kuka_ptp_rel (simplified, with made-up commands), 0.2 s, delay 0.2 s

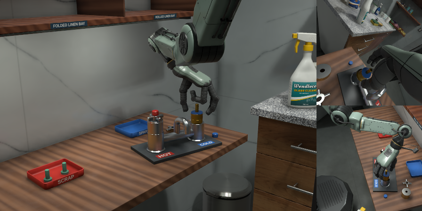R joints 43 32 58 -32 -112 120, 392 -447 126, 0 0 -100, -98 -18 0, 64, tips 19 15 149, 31 98 150, 8 97 150, -13 49 79. Torso joints 797. Camera -122 720 517, 48 -83 -29, -87 -49 -1

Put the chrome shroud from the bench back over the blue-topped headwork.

PTP_REL {A1 -0.44, A2 -2.79, A3 6.19, A4 -1.89, A5 1.36, A6 -8.34}
GRIP(64.0)
